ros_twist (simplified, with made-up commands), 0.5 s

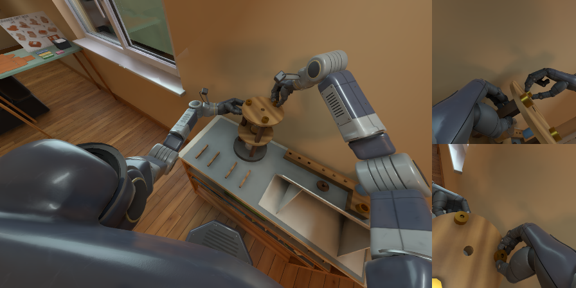R 660 -14 323, 1 0 -100, 86 51 1, 17, tips 14 32 123, 24 64 125, 5 63 125, -10 42 56, -22 42 51. L 624 102 262, -21 -98 0, -98 21 0, 14, tips 15 -32 124, 23 -61 125, 6 -62 125, -10 -43 56, -22 -42 51. Base. Head 23 55. Camera 100 29 724, 53 23 -82, 39 -92 0

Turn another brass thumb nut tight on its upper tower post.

right_twist: {linear: {x: -0.002, y: 0.000, z: 0.000}, angular: {x: 0.01, y: 0.01, z: -0.61}}
right_gripper: {position: 0.002}
right_thumb: {thumb_x: 0.000, thumb_y: 0.000, thumb_z: 0.000}
right_index: {index_x: -0.001, index_y: -0.002, index_z: -0.002}
right_middle: {middle_x: 0.000, middle_y: 0.000, middle_z: 0.000}
right_ring: {ring_x: -0.001, ring_y: 0.002, ring_z: -0.001}
right_little: {little_x: 0.000, little_y: 0.000, little_z: 0.000}
left_twist: {linear: {x: 0.000, y: 0.000, z: 0.000}, angular: {x: 0.00, y: 0.00, z: 0.00}}
left_gripper: {position: 0.000}
left_thumb: {thumb_x: 0.000, thumb_y: 0.000, thumb_z: 0.000}
left_index: {index_x: 0.000, index_y: 0.000, index_z: 0.000}
left_middle: {middle_x: 0.000, middle_y: 0.000, middle_z: 0.000}
left_ring: {ring_x: 0.000, ring_y: 0.000, ring_z: 0.000}
left_little: {little_x: 0.000, little_y: 0.000, little_z: 0.000}
cmd_vel: {linear: {x: 0.000, y: 0.000}, angular: {z: 0.000}}
head: {pan: 0.00, tilt: 0.00}
